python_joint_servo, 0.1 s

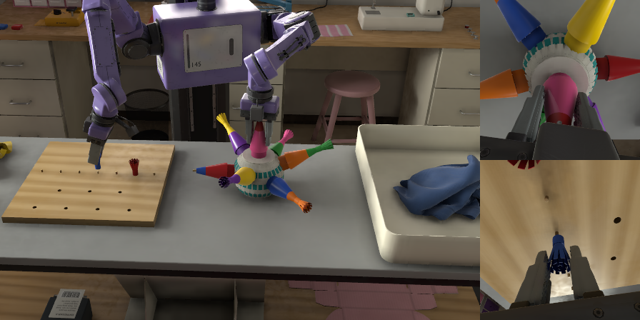R joints 155 20 -10 113 -29 -58 142, 420 -429 80, -12 -29 -95, 93 -37 -1, 27. L joints 108 0 72 48 81 109 159, 603 1 168, 0 0 -100, -51 -86 0, 40. Torso joints 627. Base. Camera 1866 -440 940, -81 25 -53, 29 96 0
right.servo_j([2.711, 0.356, -0.178, 1.973, -0.502, -1.007, 2.470])
right.gripper.move(0.027)
left.servo_j([1.893, -0.001, 1.254, 0.835, 1.408, 1.903, 2.782])
left.gripper.move(0.040)
torso.move(0.627)
base.move(0.000, 0.000, 0.000)

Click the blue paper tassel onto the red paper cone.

right.servo_j([2.744, 0.509, -0.131, 1.880, -0.396, -1.097, 2.383])
right.gripper.move(0.023)
left.servo_j([1.886, -0.004, 1.251, 0.831, 1.408, 1.900, 2.783])
left.gripper.move(0.035)
